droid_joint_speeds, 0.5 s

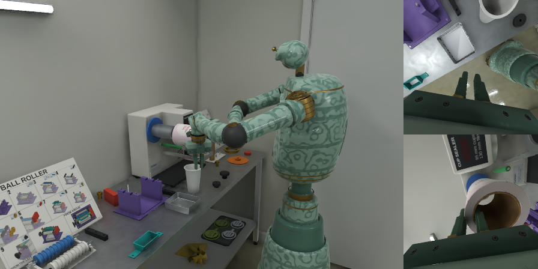R joints 77 -7 -102 87 46 -147 71, 531 56 1103, 97 -26 1, 1 0 -100, 18. L joints 76 46 -80 101 111 -108 29, 471 232 975, 0 0 -100, -85 -52 0, 16. Torso joints 385. Base. Camera 120 1532 1520, 24 -93 -28, -97 -25 -1

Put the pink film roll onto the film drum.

[0.05, 0.01, -0.03, -0.04, -0.01, 0.09, -0.03, 1.00, 0.00, 0.00, 0.00, 0.00, 0.00, 0.00, 0.00, 0.86, 0.000, 0.000, 0.000, 0.000]
